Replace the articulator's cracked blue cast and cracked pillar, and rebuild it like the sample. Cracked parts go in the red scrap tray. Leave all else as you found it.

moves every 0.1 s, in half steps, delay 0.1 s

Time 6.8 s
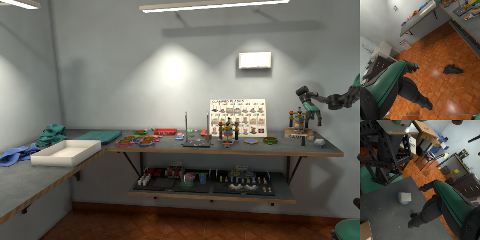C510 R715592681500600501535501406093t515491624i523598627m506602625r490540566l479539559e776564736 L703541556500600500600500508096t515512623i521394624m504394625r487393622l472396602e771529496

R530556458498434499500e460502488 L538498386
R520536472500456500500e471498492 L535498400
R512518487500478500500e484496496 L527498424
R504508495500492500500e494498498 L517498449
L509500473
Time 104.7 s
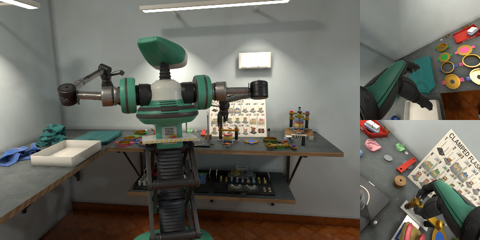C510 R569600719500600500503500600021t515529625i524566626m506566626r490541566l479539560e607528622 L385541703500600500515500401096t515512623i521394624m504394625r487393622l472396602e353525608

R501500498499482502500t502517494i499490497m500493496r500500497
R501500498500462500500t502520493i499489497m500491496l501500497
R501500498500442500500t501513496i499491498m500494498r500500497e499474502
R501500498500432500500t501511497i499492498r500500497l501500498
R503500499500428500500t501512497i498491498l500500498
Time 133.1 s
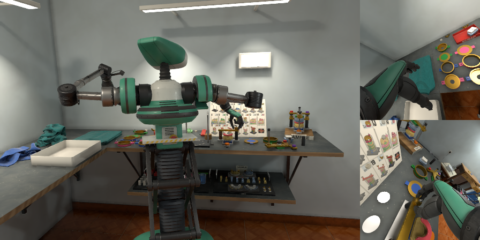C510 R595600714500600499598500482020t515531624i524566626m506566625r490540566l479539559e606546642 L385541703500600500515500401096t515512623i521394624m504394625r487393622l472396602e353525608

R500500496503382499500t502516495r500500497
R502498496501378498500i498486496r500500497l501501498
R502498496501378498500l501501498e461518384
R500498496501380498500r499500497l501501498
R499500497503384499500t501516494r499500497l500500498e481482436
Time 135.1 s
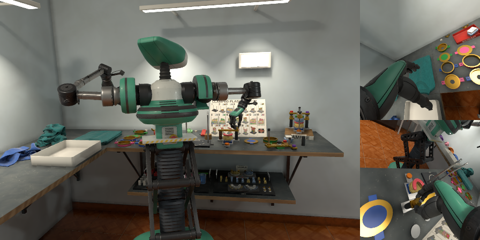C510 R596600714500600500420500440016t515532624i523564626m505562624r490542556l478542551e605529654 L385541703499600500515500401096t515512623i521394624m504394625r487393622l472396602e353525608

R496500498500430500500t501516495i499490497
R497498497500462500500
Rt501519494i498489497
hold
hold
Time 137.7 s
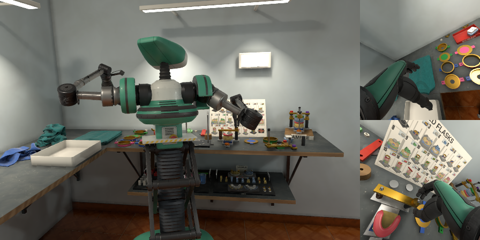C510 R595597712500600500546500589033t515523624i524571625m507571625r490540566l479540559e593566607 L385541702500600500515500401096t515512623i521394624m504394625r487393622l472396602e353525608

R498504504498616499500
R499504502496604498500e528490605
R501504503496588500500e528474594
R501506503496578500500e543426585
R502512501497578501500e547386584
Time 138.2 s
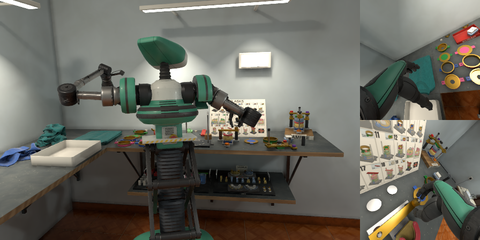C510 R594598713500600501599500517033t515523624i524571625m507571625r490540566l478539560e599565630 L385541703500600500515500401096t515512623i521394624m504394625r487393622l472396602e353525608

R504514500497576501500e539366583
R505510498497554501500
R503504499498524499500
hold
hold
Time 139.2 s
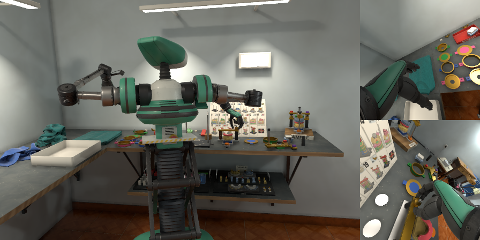C510 R595600713500600500594500466025t515527625i524567625m507567625r490540566l478539560e606542645 L385541703500600500515500401096t515512623i521394624m504394625r487393622l472396602e353525608

R499498502500496500500t500506499i499498499m500498499l501500499
R497500501500476500500t501511496i499494498m499496497r500500497l501501498
R497502501500452500500t502518493i498491497m499493496l501500497
R498502499502420501500t502518493i498489496m499492496r500500497l501500497e490560418
R498500499502396501500t502517494i498487496m500491497r500500497l501500497
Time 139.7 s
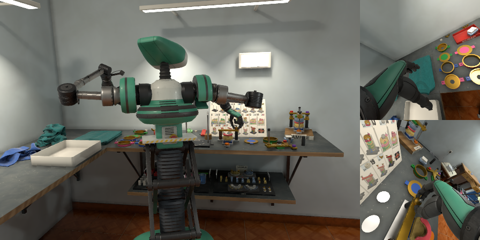C510 R595600713500600499598500482017t515533623i524566625m506563624r490540564l479539558e606546641 L385541703500600500515500401096t515512623i521394624m504394625r487393622l472396602e353525608

R499498497502382501500t502516495r500500497
R502498496501378498500l500500498
R502498496503378499500r500501497l500500498e461518384
R502498496503380499500
R499498497502384501500r500501497l500501498
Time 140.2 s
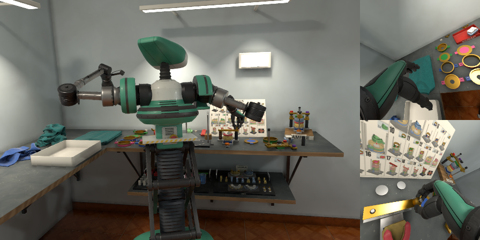C510 R595600713499600498570502571016t515533623i524566625m506563625r490540560l479539554e600557613 L385541702500600500515500401096t515512623i521394624m504394625r487393622l472396602e353525608

R499498497502390501500e496472464
R501498498502396501500e504480491
R501498498504400502500t501516494r500501499l500501499e503508514
R500498500502400501500e499544539
R500498500502392501500
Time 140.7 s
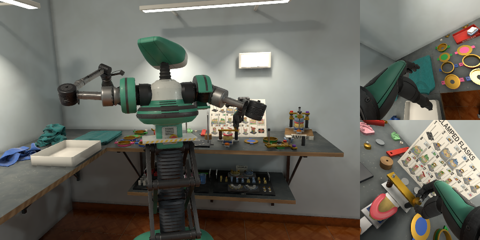C510 R596600713500600499485501599016t515534623i524566625m506563625r490541557l478540552e598554606 L385541703500600500515500401096t515512623i521394624m504394625r487393622l472396602e353525608

R500498500501382503500r500501499l500501499
R500498500501378503500
R499498502500378500500
R499498502500380500500
R499498502500380500500t502514495i499490497m500493497
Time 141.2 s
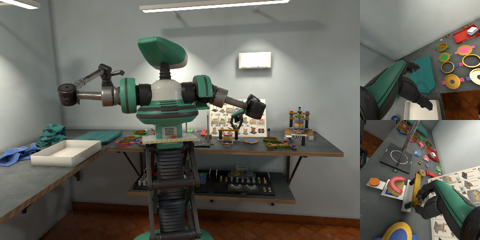C510 R597601713500600500409500541016t514533623i523565625m506563625r490543556l478542551e604553626 L385541703500600500515500401096t515512623i521394624m504394625r487393622l472396602e353525608

R498498504502380501500t502517495i499489497
R498498504502380501500t503517494m500493497
R497498501500382500500e486386607
R497498501500386500500t502516495
R496498498500402500500e479448561
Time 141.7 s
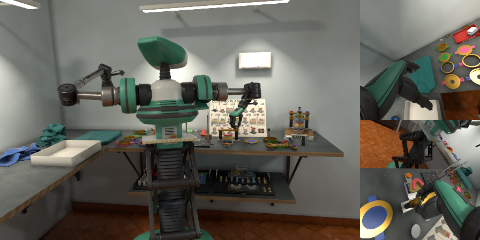C510 R596600714500600500419500442016t514533623i524565625m506563625r490543556l478542551e605530653 L385541702499600500515500401096t515512623i521394624m504394625r487393622l472396602e353525608

R497498497502426501500t501512496i498491497m500495498
R499500497502460501500t501511497
R501500498500486500500i499492498
Rm500496499
hold
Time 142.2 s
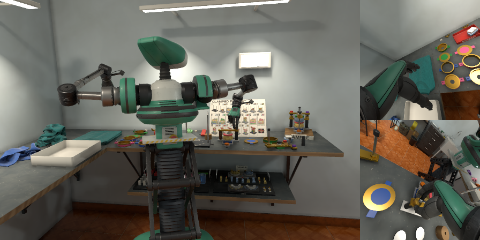C510 R596600714500600500460500408017t514532624i524565625m506562624r490543556l478542551e602522662 L385541702500600500515500401096t515512623i521394624m504394625r487393622l472396602e353525608

Rt501511497i499493498
Rt500505499i499497499m500498499
R500500500500502500500t500499500i499500500m500500499
R500498500500522500500t500499500i500501500m500501500
R502496501500548500500t500498500i500502500m500502500
R502492501500578500500t500498500i500502500m500502500
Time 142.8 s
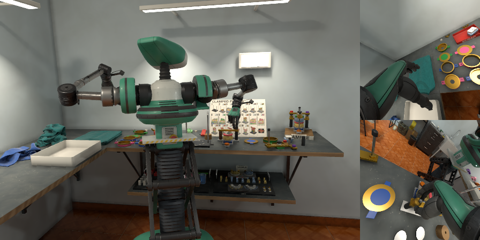C510 R596600714500600500455500410019t514530624i524566625m506563625r490543556l478542551e602523662 L385541702500600500515500401096t515512623i521394624m504394625r487393622l472396602e353525608

R504488500500600500500t500496500i500504500m500504500
R503486497500612500500t501494500i500505500m500506500r500500503l501498504e521600403
R502488494500616500500r500499504l500499503e507620393
R500490494500618500500i500501500r500498507l501498506e492612393
R502494494498618499500r500499504e481594395
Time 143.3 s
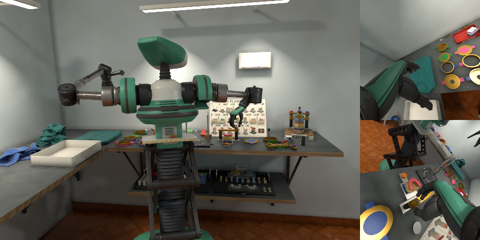C510 R596598714500600500404500474031t514524624i524571625m506570625r490542559l478540553e606541643 L385541702500600500515500401096t515512623i521394624m504394625r487393622l472396602e353525608

R500496494497618501500r499500504l500500503
R500500494497618501500r500500502l500500502e466562399
R500500496500618500500r500500502l500500502
R497500497500618500500r500500502l501499502
R495500496500618500500r500500502
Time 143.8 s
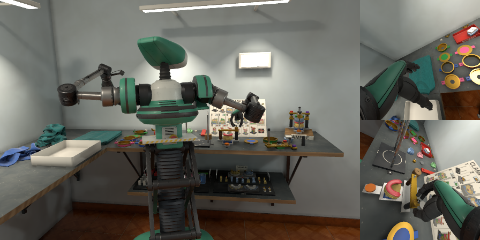C510 R597597713500600499428501569033t515523624i524571625m506571625r490541564l478540558e600560618 L385541703500600500515500401096t515512623i521394624m504394625r487393622l472396602e353525608

R494500498500618500500r500499501
R496500500500616500500
R495500502500616500500
R497502503500618500500
R497502503500620500500
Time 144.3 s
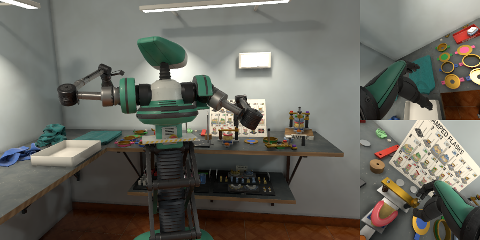C510 R595597712500600499521501598033t515523624i524571625m506571625r490540566l479539559e593565606 L385541702500600500515500401096t515512623i521394624m504394625r487393622l472396602e353525608

R497502503499618502500e526504578
R497502503497618501500
R501504503496608498500
R501504503496592498500e525484597
R501504503496580500500e536446586
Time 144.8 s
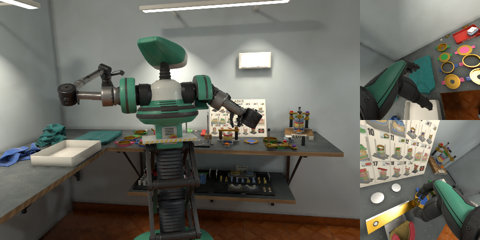C510 R594597713499600501594501535033t515523624i524571625m506571625r490540566l479539559e597567624 L385541702500600500515500401096t515512623i521394624m504394625r487393622l472396602e353525608

R502508501496576500500e547396584
R504514502496578500500e545368585
R504514500498562499500e525396566
R504506500500534500500e510444534
hold
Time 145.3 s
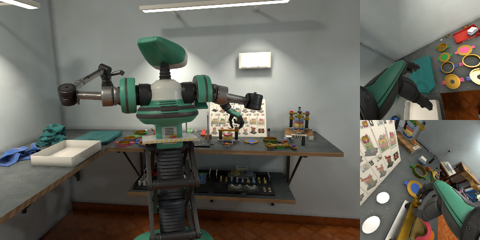C510 R595600713500600500596500471033t515523624i524571625m506571625r490540566l479539559e606545644 L385541702500600500515500401096t515512623i521394624m504394625r487393622l472396602e353525608

hold
hold
R498500499t500503500i500496500m500497500
R499500497t500504500i500495500m500492500
Ri500495500m500496500e500494500
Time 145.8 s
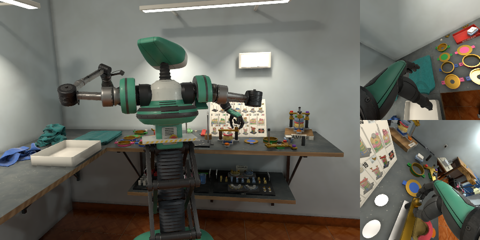C510 R595600713500600500594500466032t515524624i524570625m506571625r490540566l479539559e606543645 L385541702500600500515500401096t515512623i521394624m504394625r487393622l472396602e353526608

Rt500504500i500495500m500495500
Rt500503500i500499500m500496500
R498500499500494500500t500503500
R497500501500476500500t500503500
R496502500500452500500t501504499i499495499m500498499
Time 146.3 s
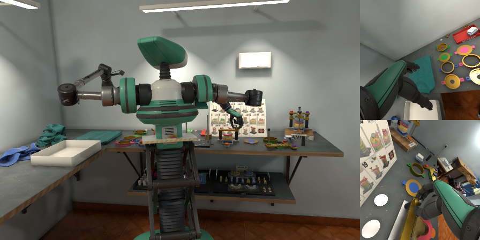C510 R595600713500600500595500467021t515529624i524566626m506563625r490540566l479539559e606542645 L385541702500600500515500401096t515512623i521394624m504394625r487393622l472396602e353525608

R496502500500420500500t501510497i499491498m500495498r500500497l500500498e493548423
R497500501502396501500t502517494i498487496m500491496
R500500500502382501500t501517494i498485496m500490496r500500497l501500497
R501498498503378499500t501516495r500500497l501501497
R501498498501378498500i498487496r500500497
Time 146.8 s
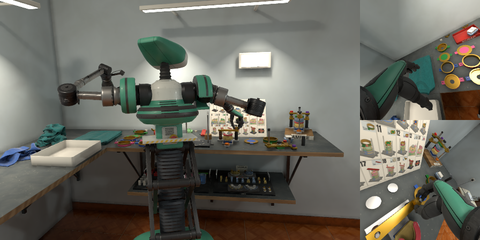C510 R595600713498600499593502536017t515533623i524566626m506563625r490540563l479539557e603554624 L386541702500600500515500401096t515512623i521394624m504394625r487393622l472396602e353525608

R499498497501380498500r500500497l500500498e470496410
R499500497502384501500r500500497l500500498
R499500497502390501500
R501498498504396502500t503516494r500501497l500501498
R501498498504400502500e500516515
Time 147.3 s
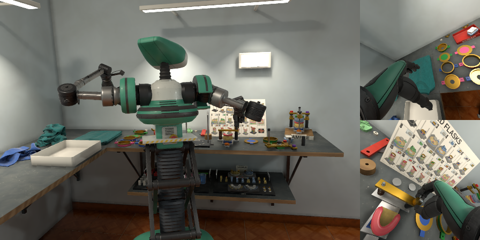C510 R596600713500600498519502598016t515533623i525566626m506563625r490540559l479540554e598554605 L385541703500600500515500401096t515512623i521394624m504394625r487393622l472396602e353525608

R501498498502400501500e499544539
R500498500502390501500r499501499l500501499
R500498500499382502500
R499498502499378502500
R499498502499380502500r500502499l500501499
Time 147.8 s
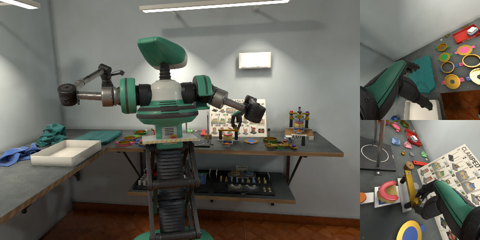C510 R596600713500600499433501575016t515533623i525566626m506563625r490541557l478541552e600557616 L385541703500600500515500401096t515512623i521394624m504394625r487393622l472396602e353525608

R499498502502380501500
R499498502502380501500
R499498502502380501500e515400612
R499498502500380500500
R497498501501380498500
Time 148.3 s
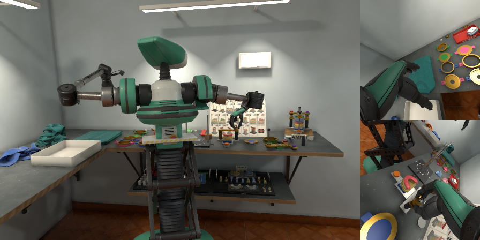C510 R596600714499600500402499480016t516532623i525565625m506562625r490543556l478542551e607541642 L385541703500600500515500401096t515512623i521394624m504394625r487393622l472396602e353525608

R497498501501386498500
R496498498500402500500
R498500499500426500500
R498500499502460501500t501516495m499493497
R500498500500486500500t500511497i498490498m500495498
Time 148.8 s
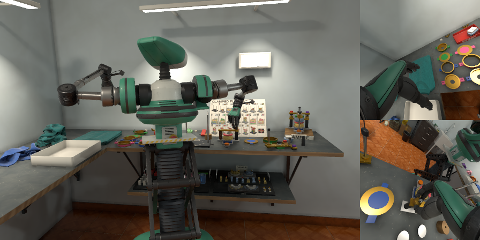C510 R596600714500600499454499411016t516532623i525565625m506562625r490543556l478542551e602523661 L385541703500600500515500401096t515512623i521394624m504394625r487393622l472396602e353525608

R500498500500498500500
Rt500511497i498491498m500496498
R500500500
Rt500505499i499496499m500498499
R500500500500504500500t500499500i501500500m501500500
R500498500500522500500i500501500m500501500
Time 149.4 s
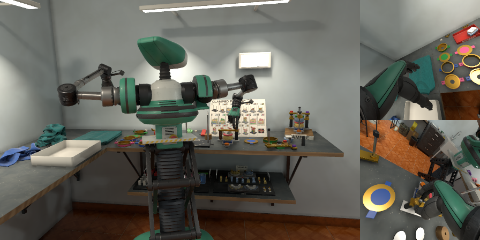C510 R596600713500600499460499408017t515531624i524566626m506562625r490543556l478542551e602522662 L385541702500600500515500401096t515512623i521394624m504394625r487393622l472396602e353525608

R502496501500548500500t500498500i500502500m500502500
R502492501500578500500t500498500i499502500m500502500
R505488498500600500500t500496500i500504500m500504500
R504486495500612500500t500495500i500504499m500506500r500498504l501498502e521598403
R502488494500616500500t500495500i500503499r500499503l500499503e508614397
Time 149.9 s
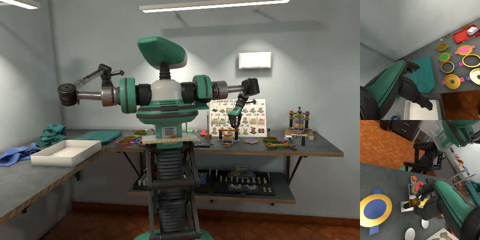C510 R596598714500600500421500438024t515528624i524569626m506565625r490543556l478542551e605529654 L385541703500600500515500401096t515512623i521394624m504394625r487393622l472396602e353525608

R502492494500618500500m500504500r500498507l501498506e492608393
R500496494500618500500i499500500r500500504l500499503e481596395
R500496494498618499500r500499503l501498503
R500498494497618501500r500500502l501499503
R499498497499618502500r500500502e461546406
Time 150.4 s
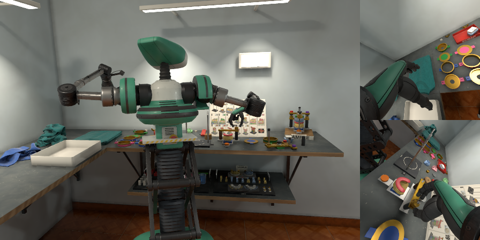C510 R596597713500600500406501535033t515523624i524571625m506571625r490541562l478539556e603554627 L385541702500600500515500401096t515512623i521394624m504394625r487393622l472396602e353526608

R497500497500618500500r500500502l500500502
R495500496500616500500r500500502l500500501
R494502498500616500500
R496500500500618500500r500499501
R496500500500618500500
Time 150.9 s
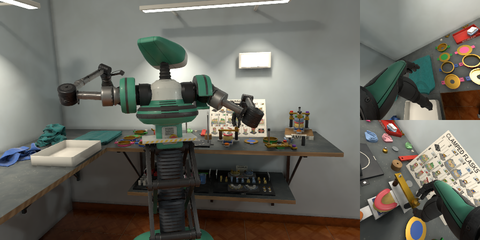C510 R596597712500600499481501598033t515523624i524571625m506571625r490541565l479539559e594563607 L385541702500600500515500401096t515512623i521394624m504394625r487393622l472396602e353525608

R495500502500618500500
R497502503500618500500
R497502503498618499500e528506579
R498502504497618501500
R498504504497608501500
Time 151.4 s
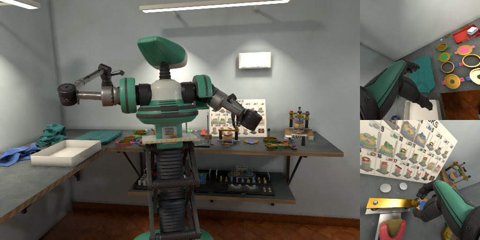C510 R595597712499600501574500568033t515523624i524571625m506571625r490540566l479539559e594567613 L385541702500600500515500401096t515512623i521394624m504394625r487393622l472396602e353525608

R501504503496592498500e527482598
R502506501496580500500e538442587
R502508501496576500500e547398584
R502514501496578500500e544370587
R504512500498562499500e526392569
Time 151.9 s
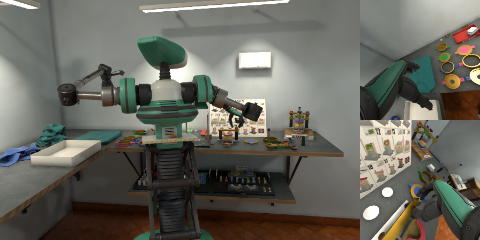C510 R594598713499600500600501494033t515523624i524571625m506571625r490540566l479539559e603557636 L385541702500600500515500401096t515512623i521394624m504394625r487393622l472396602e353525608

R504506500498534499500e510446534
hold
hold
hold
R498500499t500502500i500497500m500497500
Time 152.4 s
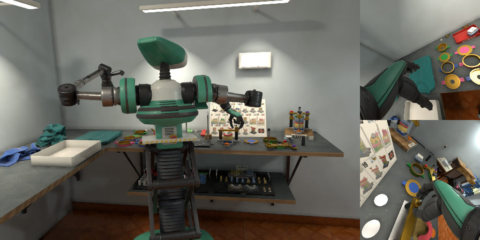C510 R595600713500600500594500466033t515523624i524571625m506571625r490540566l479539559e606543645 L385541702500600500515500401096t515512623i521394624m504394625r487393622l472396602e353525608

Rt500507500i500495500m500496500e503490499
Rt500508500m500496500
Rt500503500i500495500m500496500e502488501
Rt500502500i500499500m500496500
R500500500500496500500t500502501m500496501
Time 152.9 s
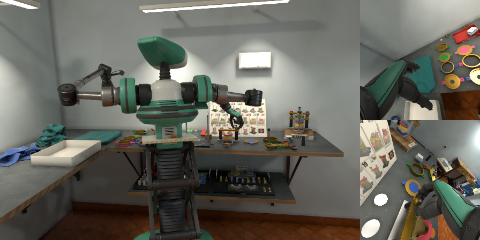C510 R595600713500600499594500466022t515530624i524567626m506567625r490540566l479539559e606542645 L385541703500600500515500401096t515512623i521394624m504394625r487393622l472396602e353525608

R498502499502476501500t500502499i500497499m500499499
R496502500501450503500t501509497i499493498m500496498r500501498l500501498
R496502500501420503500t501515494i499490497m500493496r500500497l501500497e491554421
R497500501502396501500t501517494i498488497m500490496
R501500498503382499500t501515495r500500497l501501497
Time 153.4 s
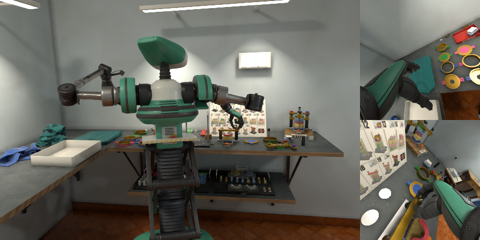C510 R595600713498600499600502497018t516533623i524567625m506565625r490540564l479539558e605549636 L385541702500600500515500401096t515512623i521394624m504394625r487393622l472396602e353525608

R501498498503378497500r500500497l501500498
R501498498502378496500l500500498e463514385
R501498498501380498500r500500497l500500498
R501498498502384501500l500500498e482478439
R501498498504390502500
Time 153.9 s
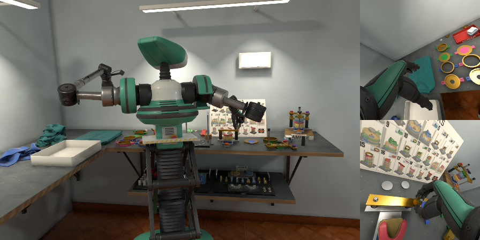C510 R595600712500600498554502584017t515533623i524566625m506565625r490540560l479539554e598556608 L385541702500600500515500401096t515512623i521394624m504394625r487393622l472396602e353525608

R500498500504396502500r500501498l500501498e501486492
R500498500502400501500e500520515
R500498500502400501500e500544541
R500498500502392501500m500491497r499501499l500501499
R499498502502382501500
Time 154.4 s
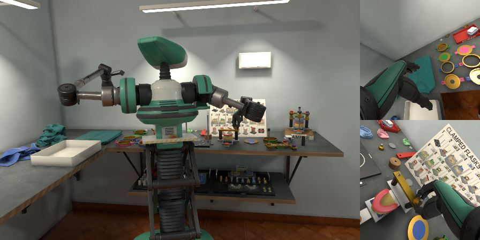C510 R596600712500600499468501595017t515533623i524565625m506565625r491541557l479540552e598557608 L385541703500600500515500401096t515512623i521394624m504394625r487393622l472396602e353525608

R499498502502378501500
R499498502502378501500t503515495r500501499l500501500
R499498502500380500500
R498498504500380500500
R497498503500380500500
